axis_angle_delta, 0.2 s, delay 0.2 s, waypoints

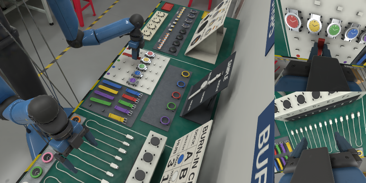R 527 -227 191, 39 0 -92, -2 -100 0, 94. L 360 431 47, 0 -1 -100, 7 -100 1, 19. Camera 796 -383 858, -29 56 -78, 88 48 2

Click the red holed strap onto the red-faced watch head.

right position: 0.0 0.0 0.0; rotation: -0.94 0.32 -0.12 0.1
left position: -0.2 8.4 -1.3; rotation: 0.35 0.19 0.92 1.7; gripper: 0.0
